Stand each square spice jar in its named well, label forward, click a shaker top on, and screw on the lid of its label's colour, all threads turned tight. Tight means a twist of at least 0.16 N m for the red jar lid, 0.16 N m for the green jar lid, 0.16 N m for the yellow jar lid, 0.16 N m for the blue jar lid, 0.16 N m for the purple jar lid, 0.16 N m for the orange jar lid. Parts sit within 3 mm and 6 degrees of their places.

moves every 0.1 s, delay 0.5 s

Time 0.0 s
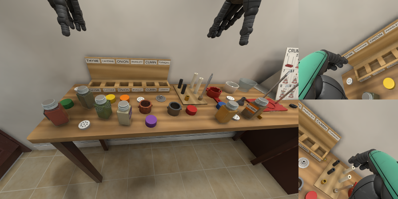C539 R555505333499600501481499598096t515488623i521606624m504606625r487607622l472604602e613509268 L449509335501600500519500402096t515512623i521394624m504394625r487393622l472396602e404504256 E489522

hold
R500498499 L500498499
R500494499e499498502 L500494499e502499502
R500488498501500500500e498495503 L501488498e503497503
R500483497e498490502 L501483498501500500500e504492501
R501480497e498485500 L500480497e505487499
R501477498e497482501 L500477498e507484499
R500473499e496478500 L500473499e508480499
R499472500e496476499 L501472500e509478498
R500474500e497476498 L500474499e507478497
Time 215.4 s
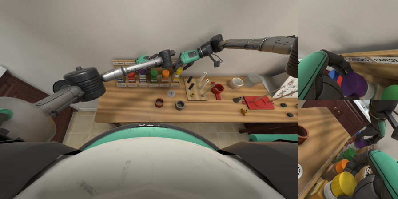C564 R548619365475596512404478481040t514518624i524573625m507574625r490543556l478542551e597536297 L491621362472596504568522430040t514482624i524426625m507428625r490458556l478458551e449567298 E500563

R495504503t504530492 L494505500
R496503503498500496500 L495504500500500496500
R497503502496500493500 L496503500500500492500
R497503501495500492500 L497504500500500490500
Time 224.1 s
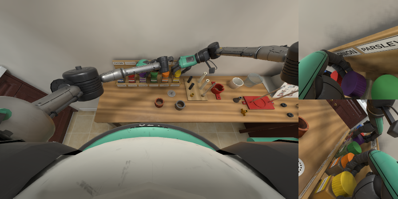C564 R548627365476596516403478488041t514518624i524574625m506575625r490540563l479539557e598541296 L490628362472596504563521425041t515481624i524425626m506427625r490459563l479461557e448567298 E500563

R496499499500555500500r500501498l500501498 L497500498500554501500t502471492m501513496r500499497l500499498
R496499500500555500500 L496501499500555500500e440475489
R497499501500555499500e496508503 L496501499500556500500e449470490
R498500501500554498500t504530492m499485496r500501498l500501499 L496501499499555500500r499499498l500499499e461466493
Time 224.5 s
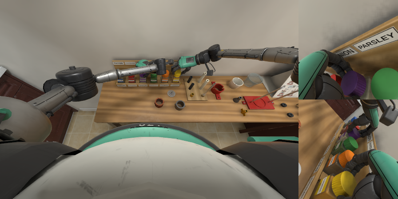C564 R548627365482596522403478515041t514518624i524573625m507574625r490540560l479539554e606537289 L490628362474596512540522411040t515481624i523425625m505428625r490459560l479460555e434566298 E500563

R499501500499550498500 L498501499499551500500e478464501
R499500501500544499500 L499502499499546500500
R499500502500542499500t504530492r499502499l500501499 L499502500500543499500
R499500503500542499500 L499500502500542499500e533448527
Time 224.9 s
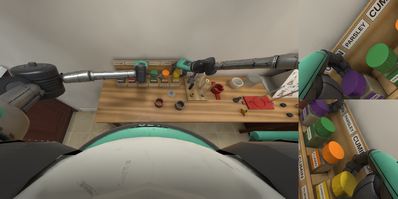C563 R548627365501596528440478577041t514518624i524573625m507574625r490541558l479540552e609534288 L490629362488596526469521407040t515481624i524425625m506428625r490459557l479460553e411556295 E500563

R498500503500542499500 L498499503500542500500e538466523
R499500503500541499500 L498499502499541501500e533491515
R500500504500539499500 L499499502499538501500e528511510
R500499503500527499500 L499500500499527501500
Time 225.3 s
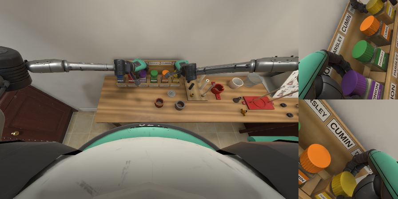C564 R548627365517596522494479598041t515518624i524573625m506574625r490542556l478541551e603539292 L490629361505596528421521442040t514481624i524425625m506427625r490458556l478459552e406544296 E500563

R499500501500513499500 L500500500
L501500499500503500500
hold
hold
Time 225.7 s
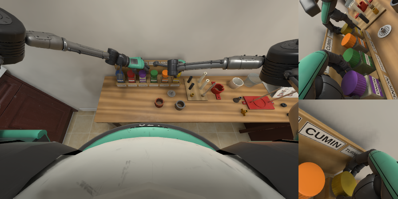C564 R548627365527596507554479581041t515518624i524573625m506574625r490543556l478542551e585548301 L489629361522596519402522501040t515481624i524425625m506428625r490458556l478459552e421532305 E500563

R500499501
hold
R501499502
hold
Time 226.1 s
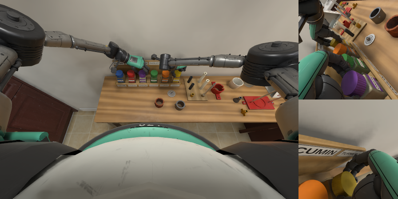C564 R548627365528596502568479570041t515518624i524573625m506574626r490543556l478542551e581550302 L489629361524596515404522518040t515481624i524425625m506428625r490458556l478459552e424534306 E500563

hold
hold
Rt502520496i499491498m500491497 Lt501480496i499510498m500509497r500499500
Rt500505500i500498500m500498500 Lt500495500i500502500m500502500r500499500
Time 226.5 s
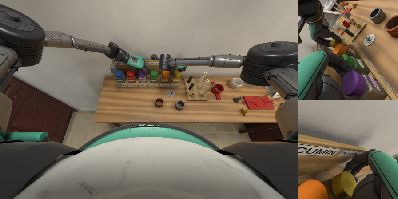C564 R548627365528596502568479571041t515518624i524573625m506574626r490543556l478542551e581549302 L489629361524596515404522518040t515481624i524425625m506428625r490458556l478459552e424534306 E500563

Rt500499500i500501500m500501500 Lt500501500i500499500m500499500r500501500
Rt500499500i500502500m500502500 L500500500t500501500i500499500m500499500r500501500
Rt501499500i500502500m500502500 Lt500501500i500498500m500498500
Rt501499500i500503500m500503500 Lt500502500i500498500m500498500
Rt501496500i500506500m500505500r500499502l500499501 Lt500506500i500494500m500493500r500500502l500501502
Rr501496504l501498505 Lt501504500m500493499l500501504
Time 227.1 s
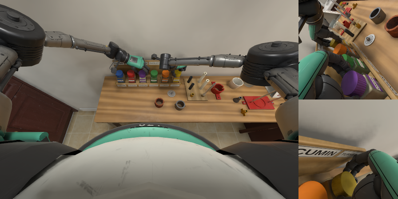C564 R548627366528596502568479571043t515516625i524573625m506574626r490543556l478542551e581549302 L489629361524596515404522518042t515483625i524425625m506427626r490457556l478459552e424534306 E500563

Rr500499505l501499504 Li500497500r500501506l500501503
Rt500501500r500499503l501498504 Lt500499500i500501500m500499500r500501504l501502503
R500499499500495500500r500501505l500499504 L500499500500496500500t500499500r500500502l501502503e492501497
R499498497501482499500l500499504 L499498499500482500500r500500502l501501503e477497492
R499497496503468499500 L499497498500468500500r500500502
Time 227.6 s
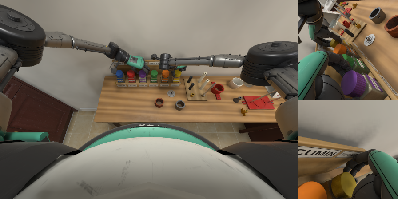C564 R548627366528596502568479571052t515512625i524579625m506579626r490543557l478541551e581549302 L489629361524596515404522518052t514487624i524420625m506421626r490459557l478459553e424534306 E500563

R500497495504457499500r500500502l501500502 L500495497501457499500
R501499495504451500500 L502497497501451499500r500500502l500500501
R502499496502447501500r500499501e547478472 L502500496501447499500r500500502l500500501
R502499498500446501500m501501499r500499501e542476471 L502501497501446498500r500500502
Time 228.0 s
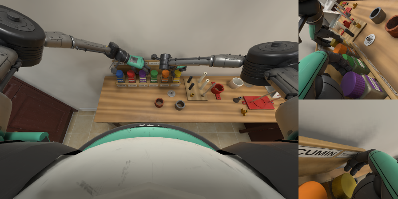C564 R548627366528596503566479572054t516512625i524581625m506581626r490541561l478539556e582549302 L489629361524596515404522516054t515488624i524419625m506418625r490459562l478461556e423534305 E500563

R503499499498445500500 L502501498502445497500
R503500500497443500500 L503500500504444497500e526541502
R504499501497443500500 L504500500504443498500
R505499502498443500500 L505500501503443500500e558531512
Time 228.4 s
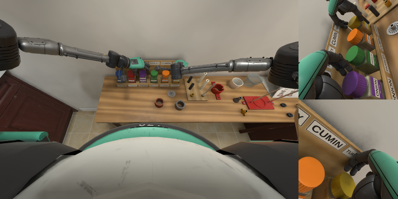C563 R548626365522595524510473596053t516512625i524581625m506580626r490541565l479539560e602541293 L490628361510596527413522456053t515487624i524419625m506419625r490459564l478461559e409537299 E500563

R504500502499445500500 L505501502500445500500e565527510
R503501502499448500500 L504501503498448500500e566520506
R501501503499453500500 L501502503496454499500e561513503
R499500503499461501500 L500503502496462499500
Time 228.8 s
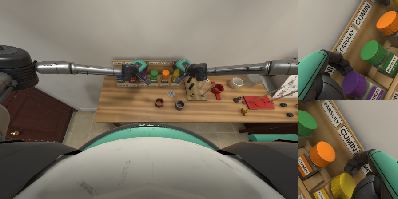C564 R548626365504595531448476582054t516512625i524581625m507581625r490540566l479539560e611535286 L490628361493595530460525412053t515487624i524419625m506419625r490459566l478461559e411550297 E500563

R498500502500477501500 L500502501498477499500
hold
hold
hold
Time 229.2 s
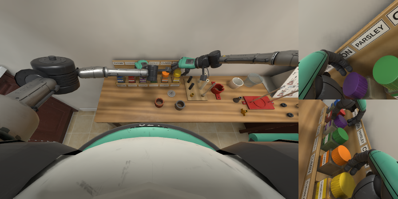C564 R548626365484596524405478523054t516512625i524581625m507581625r490540566l479539560e606536290 L490628362475595517532525409053t515487624i524419625m506419625r490459566l478461559e434560301 E500563

hold
hold
R499501500
L500500501
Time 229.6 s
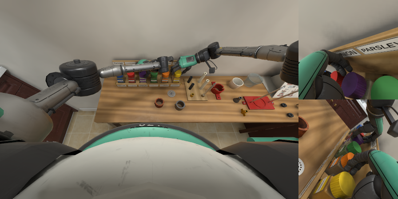C564 R548627365476596516403478487054t516512625i524581625m507581625r490540566l479539560e597541296 L490629362472596504563522425053t515487624i524419625m506419625r490459566l478461559e448563300 E500563

hold
hold
Ri500499500 Lm500501500
Ri500494500m500494500 Lt500494500i500506500m500506500
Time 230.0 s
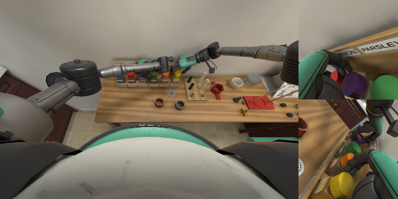C564 R548627365476596516403478488054t516512625i524581625m507581625r490540566l479539560e597541296 L490629362472596505563522425053t515487624i524419625m506419625r490459566l478461559e448563301 E500563

Ri500488500m500489500 Lt500488500i500512500m500512500
Ri500488500m500488500 Lt500488500i500512500m500512500
Ri500493500 Lt500499500i499500500m500500499
Rt500510499i499500499m499501499r500500499l500500499 Lt501487498i499503499m500502498r500500499l501499499
Rt501523496i499496498m499498498r500500497l500500498 Lt502476494i498508497m500507496r500500497l501499498
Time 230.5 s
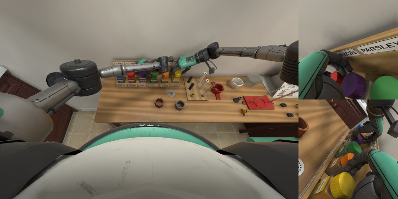C564 R548627365476596516403478488054t515512625i524580625m507581625r490540566l479539560e597541296 L490629362472596505563522425053t515487624i524420625m506419625r490459566l478461559e448563301 E500563

R501500500t502532493i498491497m499493496l501500497 Lt503470492i498513497m500512496l501499497
Rt502527494i498487497m500489496r500500497 Lt503473492r500500497
R500499499500509500500t502527494i498482496m500485496r500500497l501501497 L500499499500509500500t503471492i499517497m500515496r500500497l500500498e488495503
R500499499500524500500r500500497 L500499498500524501500l500500498
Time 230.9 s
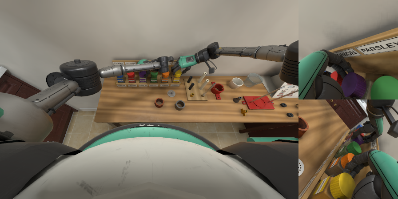C564 R548627365476596516403478488044t515511625i524570626m507570625r490540566l479539560e597541296 L490629362472596505563522425044t515484625i524425626m506426626r490459566l478461559e448563301 E500563

R499499498500539499500t503528493r500500497l500500498 L499499498500539501500r500500497l500500498
R498500497500549499500t504529493i498485496m499487496r500500497l500500498 L498500498500549501500l500499498e440484499
R497500498500554500500 L497500498500554500500m499513496r500499497l500499498
R497500499500555500500r500501498l500501498 L496500498500555500500e440475491
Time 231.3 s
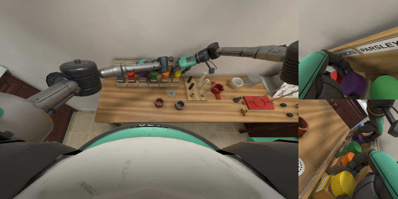C564 R548627365476596517403478488041t515517624i523573625m506572624r490540563l479539557e598540295 L490629362472596504562521425041t515481624i524425625m506426625r490459562l479460556e447562301 E500563

R497499500500555500500e499502500 L496500499500555500500r500499498l500499498e448472489
R497500500500555499500 L497501499500556500500e458470489
R498501500499555499500r499501499l500501499 L497501499499556500500
R498500501500555499500 L498501500499556500500r499499499
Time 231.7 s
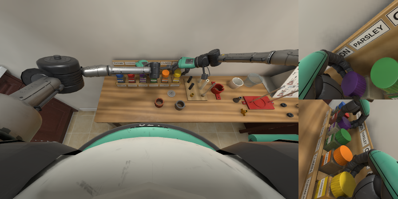C564 R548627365489596526412479542040t514516624i524572625m506571625r491540559l479539554e609534287 L490629362478596519513522403040t515482624i525426625m507427625r490459559l479460554e425556301 E500563

R498500502500555499500e459521528 L498501501500556500500
R498500503500555498500r500501499l500501499 L498500502500556500500e529468520
R498500504500551498500 L498499502500551500500
R499500503500544499500 L499499501499544501500e530509512
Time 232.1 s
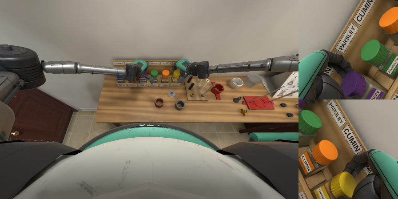C564 R548627365507596527457478588040t514516624i524572625m506571625r491541558l479540552e608535288 L490629362494596528450521416040t515482624i525426625m506427625r490458557l478459552e411548298 E500563

R499499502500530499500 L500499500499530501500
R499499501500515499500 L500500500499515501500
hold
hold
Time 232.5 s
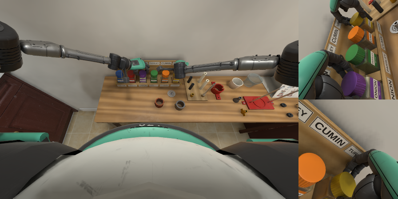C564 R548627365524596514530479593040t514516624i524571625m506571625r490542557l478541552e594543298 L490629362516596525406522475040t515482624i525426625m506427625r490458556l478459551e414533302 E500563

hold
Rt504528494m500489496r500501500 Lt502472493i497515497m500512496r500499499
Rt502514498i499493499m500494498 Lt501486498i499507499m500506499
Rt500499500i500501500m500500501r500499500 Lt500501500i501500500m500500501r500501500
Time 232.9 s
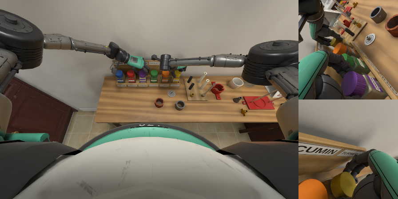C564 R548627365528596502568479571040t514516624i524571625m506571625r490542556l478542551e581549302 L490629361524596514404521518040t516482624i525426625m506427625r489458556l478459551e423536305 E500563

Rm500501500r500499500 Li501499500m500499500r500501500
R500500500t500499500i500502500m500502500 Lt500501500i500498500m500498500
Rt500499500i500502500m500502499 Lt500501500i500498500m500498499
Rt500498500i500503500m500503500 Lt500502500i500497500m500497500
Rt501496500i500506500m500507500r500498502l500499501 Lt500505500i500495500m500494500r500501504l500501501
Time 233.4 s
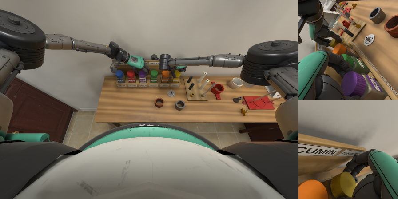C564 R548627365528596502567479571043t514514624i524572625m506572625r490542556l478542551e581549302 L490629362524596514404521518043t515484625i525425626m506426626r490458556l478458551e423536305 E500563

Rt501498500i500506500r500499506l501498505 Lt500503500i499496500m500495500l501502506
Rt501501500r500499506l500498504 Li499498500r500501507
Rm501502500l501498506 Ll500501503
R500499499500491500500r500500502 L499499499500490500500t500499500r500500504l500500502e485500495
R499497497501476499500r500500502l501500504 L498497499500476499500l500500502
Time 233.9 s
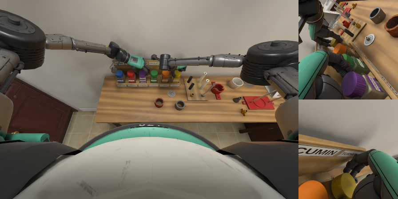C564 R548627365528596502567478571050t514511624i524576625m506576625r490541557l478542551e581549302 L490629362524596515404521518050t515486625i525421626m506422626r490458557l478459551e423536305 E500563

R500497496503462499500r500500502l500500502e537482488 L499496498501462499500r500500502
R500497495505454499500r500500502e544478482 L501495497501454499500l501500502
R502499495504449500500r500500502e548476475 L503498496501449499500
R502499497501445501500e547477470 L503499497501446498500
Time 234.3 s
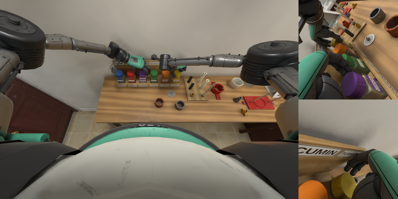C564 R548627365528596502567478571054t515512624i524580625m506580625r490540562l479539557e581549302 L490629362524596515404521517054t515488625i524419626m506419626r490460563l478461557e423536305 E500563

R503500498498443501500e544484465 L502501498502444498500
R503500499497443500500 L502501499503443498500e517536501
R504499501497443500500 L504500499504443498500
R504498502498443500500 L505500500504443498500e551533512
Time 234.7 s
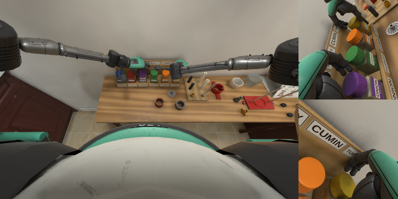C564 R548626365522594524512473596053t515512624i524581625m506580625r490540565l479539559e598541296 L490628362511596527413522457053t515487625i524419626m506419626r490460566l479461559e410534300 E500563

R504499502498444500500 L504501501502444499500e561529511
R504501502499446500500 L504501503498446500500e565525507
R502500503499451500500 L503501503496451500500e562520502
R500502503499456501500 L501503503496457499500
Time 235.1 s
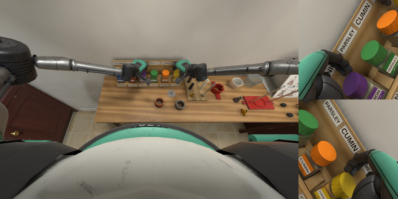C564 R548626365501595530439476576053t515512624i524581625m507581625r490540566l479539560e611534286 L490628361490595530469526408053t515487625i524419626m506419626r490460566l479461559e415548300 E500563

R499501503500469501500 L500502502497469499500
hold
R499499500500497500500 L500501499500496500500
hold
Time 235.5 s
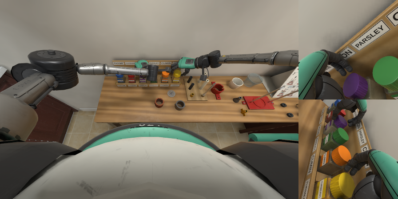C564 R548627365482596522403479515053t515512624i524581625m507581625r490540566l479539560e605537291 L490628362473595514540524411053t515487625i524419626m506419626r490460566l479461559e438558303 E500563

hold
Rt500501500i500499500 Li500501500m500501500
Rt500506500i500494500m500494500 Lt500494500i500506500m500506500
Rt500512500i500488500m500488500 Lt500488500i500512500m500512500
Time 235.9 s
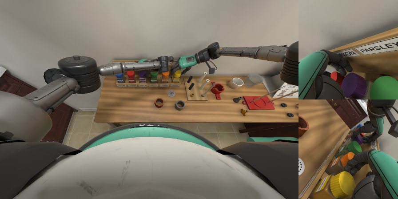C564 R548627365476596516403478488053t515512624i524581625m507581625r490540566l479539560e598541296 L490629362472596504563521425053t515487625i524419626m506419626r490460566l479461559e448560301 E500563

Rt500500499i500488500m500488500 Lt500488500i500512500m500512500
Rt500501500i500498500m499500500 Lt500499499i500500499m500500499
Rt501522496i499495499m499495498r500500499l500500499 Lt502479495i498507498m500507497r500500498l500500499
Rt504542488i498488496m499488495r500500497l501500497 Lt503461487i498515495m500515493r500500497l500500497
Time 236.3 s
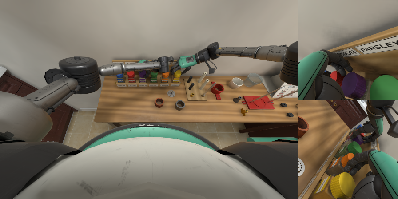C564 R548627365476596516403478488051t515513624i524579625m507580625r490540566l479539560e597541296 L490629362472596504563522425051t515486625i524421626m506420626r490460566l479461559e449560302 E500563

Rt505549481i498479494m500480492 Lt505453482i497523494m499522492
Rt505545482i497478493m500479491r500500497 Lt504455482r500500497l501500497
R499499499500509500500t506546481i497474492m500476490r500500497l501500497 L499498500500510500500t505454481i497526493m500524491r500500497l501499498
R499499499500524500500 L499498499500524500500t505458484i498523494m500521492l501499498
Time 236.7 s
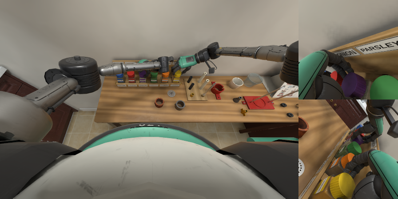C564 R548627365476596516403478488045t515513624i524572626m506573626r490540566l479539559e598541296 L490629362472596504563522425044t515485625i524426626m506425626r490460566l479461559e449560302 E500563

R499499498500539500500r500500497 L499499498500538501500t504462487i498521495m500519494r500500497l500500498e452486503
R498499498500548500500r500500497l500500498 L498499498501548501500t504457484i497522494m499520493l500500498
R497499498500553500500 L497500498501554501500t504453480i497525492m500522491r500499497l500500498e438476496
R496499500500555500500 L496500498500556500500l500499498
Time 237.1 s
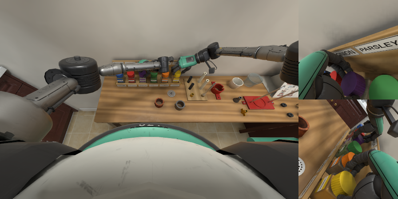C564 R548627365477596517403478492040t514519624i524573625m506574625r490540562l479539556e598540295 L490629362472596505559521422040t515481624i523426625m505426625r490460562l479460556e447560302 E500563

R496499501501556499500t508547480i496476493r499501498l500501499e499501501 L496500499500556500500r500499498e447473488
R497500501501555499500e491514507 L496500500500556500500r500499498l500499499e458472489
R498501500500555499500 L497500500500556500500e471468493
R499501502500555499500t509547480r500501499l500501499 L498500501500556500500
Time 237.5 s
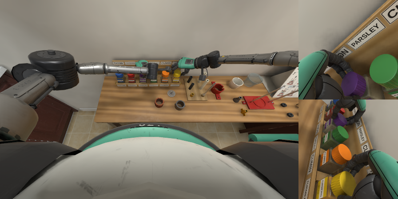C564 R548627365489596526412479542039t513519624i525573625m507574625r491540559l479539553e608536289 L490629362478596518513522403040t516482624i524426625m505427625r490460559l479460553e432556303 E500563

R499500503500555498500e457522529 L498500502500556500500r500499499l500499499
R498500504500555498500 L498500502500556500500
R498499505500551498500t509547480r500502499l500501499e450521524 L498499502499551500500
R500499505500545499500e455518518 L500498501499545500500e528512511
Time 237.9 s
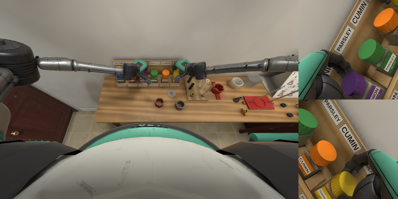C564 R548627365512596525475478594039t513519624i525573625m507574625r490541557l479540552e606537290 L490629361499596528435521427040t516481624i524426625m506427625r490458556l478459552e410542298 E500563

R501499503500531499500t513548480e468512511 L501499500500531500500
R501499502500515499500 L501500498500515500500t498454481m500520492
Rt519548479m497476490 L501499496500505499500t493455481i498528492
Rt521547480
